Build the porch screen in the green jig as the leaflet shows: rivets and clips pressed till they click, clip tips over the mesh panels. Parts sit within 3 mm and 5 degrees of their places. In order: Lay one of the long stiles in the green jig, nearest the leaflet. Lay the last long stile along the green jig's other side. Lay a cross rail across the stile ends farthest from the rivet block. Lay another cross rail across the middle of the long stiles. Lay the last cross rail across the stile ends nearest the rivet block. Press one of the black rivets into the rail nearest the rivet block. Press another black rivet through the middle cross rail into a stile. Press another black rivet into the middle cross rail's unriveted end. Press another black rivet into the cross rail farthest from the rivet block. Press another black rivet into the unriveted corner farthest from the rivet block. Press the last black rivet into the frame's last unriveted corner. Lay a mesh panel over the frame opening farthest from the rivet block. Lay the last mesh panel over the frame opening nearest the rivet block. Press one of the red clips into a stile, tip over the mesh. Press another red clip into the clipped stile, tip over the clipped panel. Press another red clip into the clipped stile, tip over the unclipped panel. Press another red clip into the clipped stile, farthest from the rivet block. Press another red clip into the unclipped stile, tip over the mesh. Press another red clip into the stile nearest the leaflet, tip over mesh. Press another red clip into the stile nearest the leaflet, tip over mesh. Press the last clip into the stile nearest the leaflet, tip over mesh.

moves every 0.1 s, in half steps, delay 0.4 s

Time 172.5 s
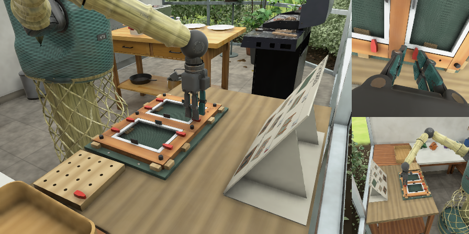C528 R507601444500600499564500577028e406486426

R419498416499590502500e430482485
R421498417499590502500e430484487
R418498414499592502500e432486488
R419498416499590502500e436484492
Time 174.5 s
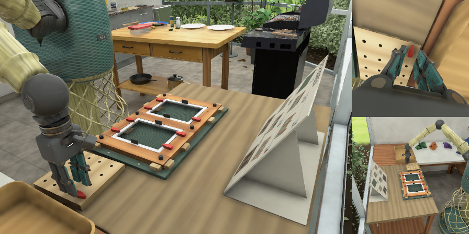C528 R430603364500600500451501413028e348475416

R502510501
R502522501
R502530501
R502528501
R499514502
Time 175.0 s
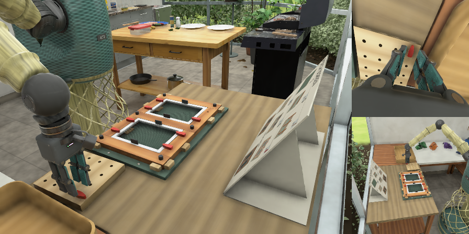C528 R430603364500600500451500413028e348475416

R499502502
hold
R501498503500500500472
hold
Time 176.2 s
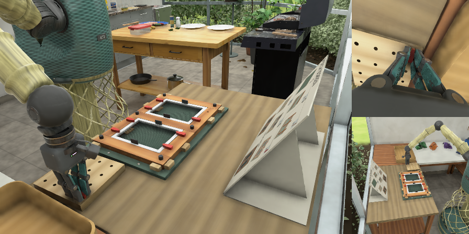C528 R430610364500600500451500413013e351478415

R533478537499470502500e507490505
R554494560499450502500
R571500577500434500500
R579500589501424498500e539502500
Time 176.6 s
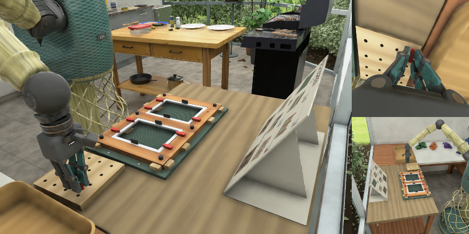C528 R431602365500600500454500411013e348475416

R579498594501422498500e540504501
R581498594502420501500e549506502
R582500592502420501500e553510502
R584500593503420499500e556508505
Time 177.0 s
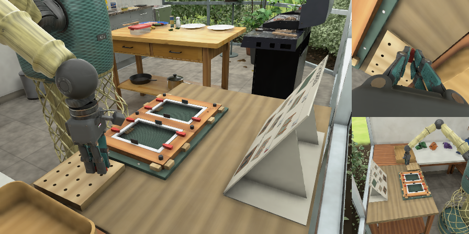C528 R444600378499600499494499400013e353473417

R581500594503422499500e558508506
R580498592501420498500e562510507
R582500592501420498500e565510510
R582502592503420499500e568516512
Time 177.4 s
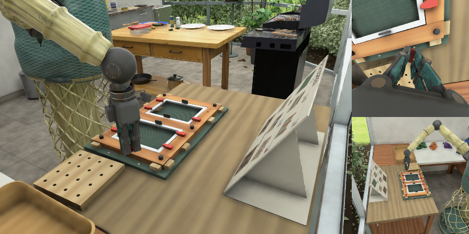C528 R462600399499600500553500415013e364474418

R582500592503420499500e570516515
R580500592503422499500e571516517
R580500592501422498500e574518520
R581500590501422498500e573520522
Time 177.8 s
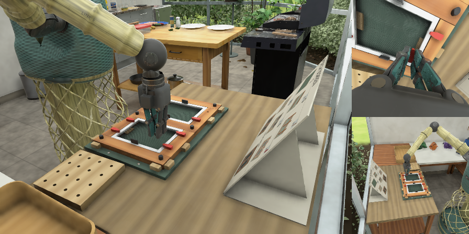C528 R478600416499600499589500454013e379475420

R581500590501420498500e575520528
R579500589503420499500e574524529
R576504586503424499500e573530529
R572510580501430498500e570532530
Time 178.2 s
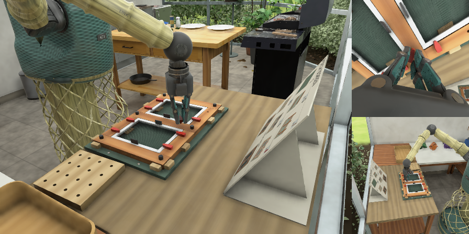C528 R498600439499600499598501521013e396479424

R553508557501450498500e551522524
R531504536501468498500e530512516
R513500516501486498500e511508504
hold
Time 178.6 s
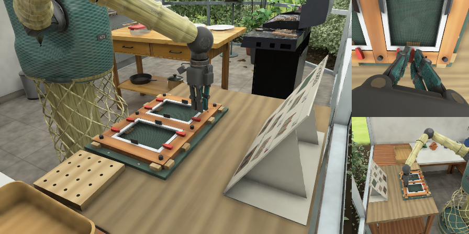C528 R513601456499600500573500568013e413484431

R500498500500500500500
hold
R500500500
R498508499
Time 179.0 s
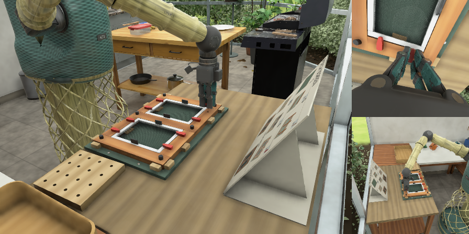C528 R522602465500600500552500585013e421488435

R498518499
R500518500
R502510501
R500506500
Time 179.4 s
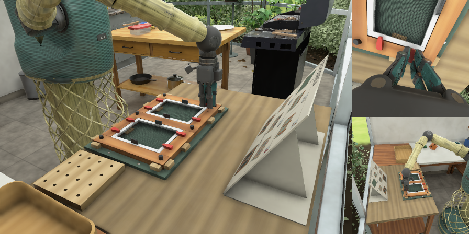C528 R522602465500600500552500585013e421488435

R500506500
R500504500
hold
hold
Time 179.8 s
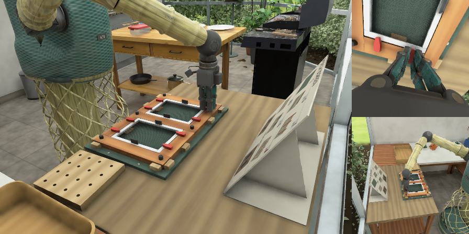C528 R522605465500600500552500585013e422489435

R500506500
R500512500
R500516500
R500516500
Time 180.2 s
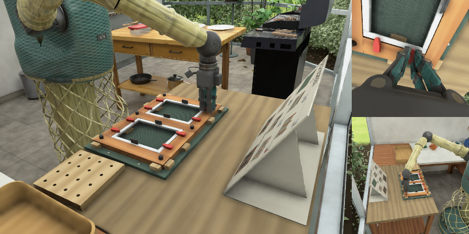C528 R521606465500600500552500585013e422490435

hold
hold
R501508498
R501502498500500500515
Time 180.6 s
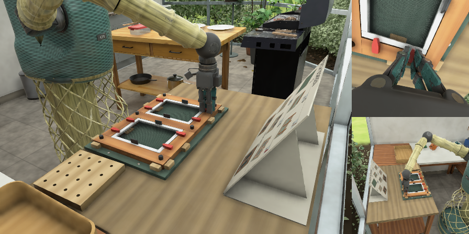C528 R521607465500600500552500585013e422490435

hold
hold
hold
R499494502
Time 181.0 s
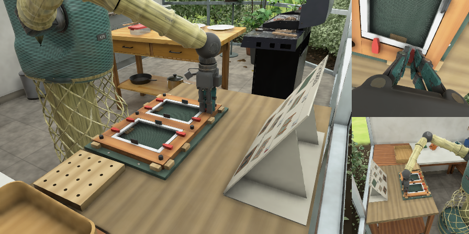C528 R521607465500600500552500585013e422490435

R499476502
R499454502500500500532e484482496
R491432505
R482416512
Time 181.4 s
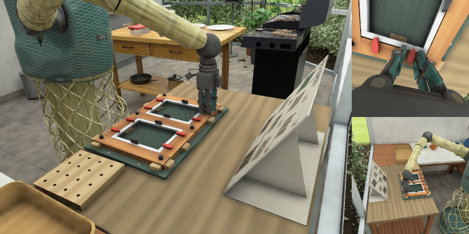C528 R521607464500600500552500585028e422490435

R470418521
R463428524499500502500e463456496
R461434523e461462495
R463440522e463464496
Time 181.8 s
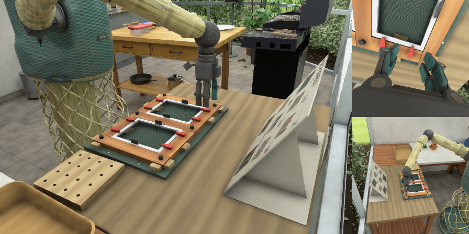C528 R520596465501600500552500585060e419486434

R471456519
R481472514
R493488508
hold
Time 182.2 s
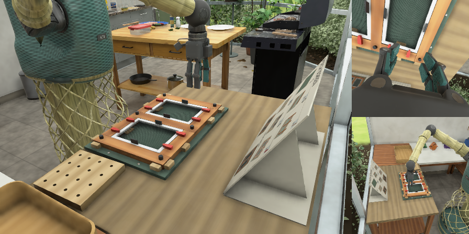C528 R513582470500600499552500585060e410475434

R500500500
hold
hold
hold
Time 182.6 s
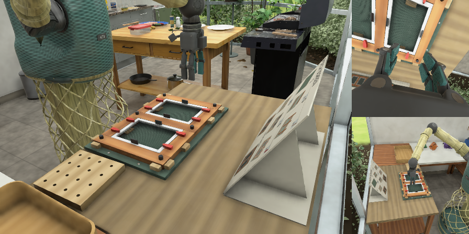C528 R509575473500600500552500585060e406470434

hold
hold
hold
hold
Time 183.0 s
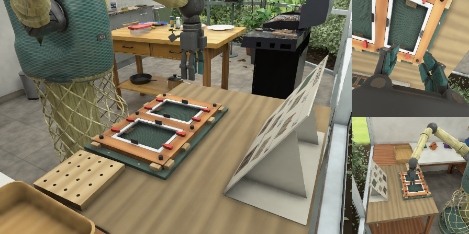C528 R509575473500600500552500585060e406470433

hold
hold
hold
hold
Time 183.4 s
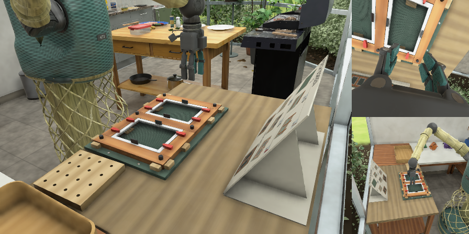C528 R509575472500600500552500585060e406470433

done
